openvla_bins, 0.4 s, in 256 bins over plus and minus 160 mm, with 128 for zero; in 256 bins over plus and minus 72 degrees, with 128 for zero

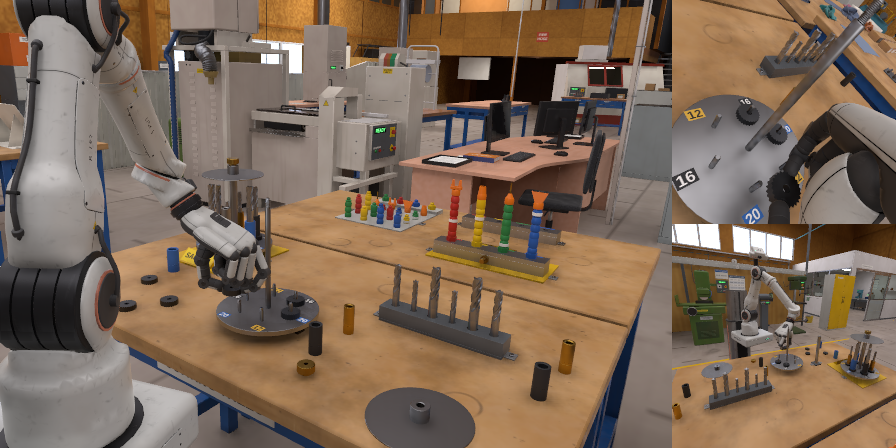R -216 145 1117, -4 96 29, 99 7 -11, 18, tips 25 39 154, 25 93 156, 9 64 89, -14 61 79, -31 59 72. Base. Camera 539, 3 -96 -28

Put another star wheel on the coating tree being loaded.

172 144 123 128 138 131 6 128 128 128 128 128 128 128 128 128 128 128 128 128 128 128 128 128 128
